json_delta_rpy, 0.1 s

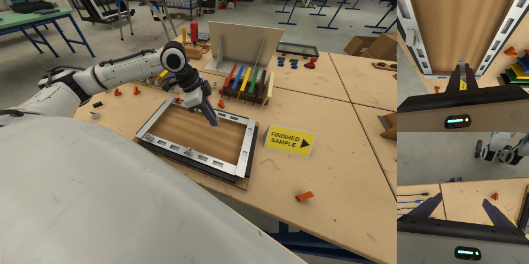R 390 -350 167, 0 0 -100, 0 100 0, 128. L 456 193 98, 24 -42 -87, 87 48 1, 15. Base. Head 35 52. Camera 132 43 472, 51 35 -79, 57 -82 0

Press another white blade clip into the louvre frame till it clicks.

{"left": {"position": {"x": -22.0, "y": 17.7, "z": -0.2}, "rotation": {"roll": -0.1, "pitch": 0.0, "yaw": -2.7}, "grip": 0.00}}
